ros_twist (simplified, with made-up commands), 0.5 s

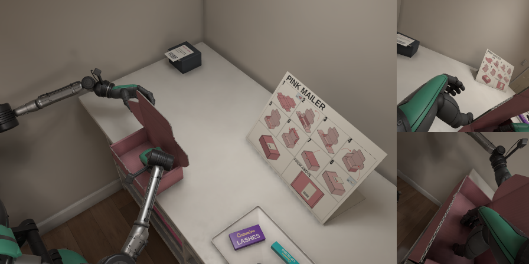R 574 -44 818, 12 1 -99, 7 100 2, 50, tips 15 14 124, 21 78 126, 4 80 125, -13 80 122, -28 82 110. L 677 154 924, 7 -93 -37, -100 -7 -1, 56, tips 14 -12 124, 21 -83 125, 4 -82 125, -13 -83 122, -27 -85 109. Base. Camera 288 -713 1820, 39 54 -75, 79 -61 -2

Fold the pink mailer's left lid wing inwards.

right_twist: {linear: {x: 0.000, y: 0.000, z: -0.001}, angular: {x: 0.00, y: 0.00, z: 0.00}}
right_gripper: {position: 0.057}
right_thumb: {thumb_x: 0.000, thumb_y: -0.002, thumb_z: 0.000}
right_index: {index_x: 0.002, index_y: 0.002, index_z: -0.001}
right_middle: {middle_x: 0.000, middle_y: 0.000, middle_z: 0.000}
right_ring: {ring_x: 0.000, ring_y: 0.000, ring_z: 0.000}
right_little: {little_x: 0.000, little_y: 0.000, little_z: 0.000}
left_twist: {linear: {x: -0.078, y: -0.091, z: -0.012}, angular: {x: -0.01, y: 0.18, z: -0.44}}
left_gripper: {position: 0.051}
left_thumb: {thumb_x: 0.002, thumb_y: -0.007, thumb_z: -0.001}
left_index: {index_x: 0.000, index_y: 0.010, index_z: 0.000}
left_middle: {middle_x: 0.000, middle_y: 0.007, middle_z: 0.000}
left_ring: {ring_x: 0.000, ring_y: 0.009, ring_z: 0.000}
left_little: {little_x: 0.000, little_y: 0.006, little_z: 0.000}
cmd_vel: {linear: {x: 0.000, y: 0.000}, angular: {z: 0.000}}
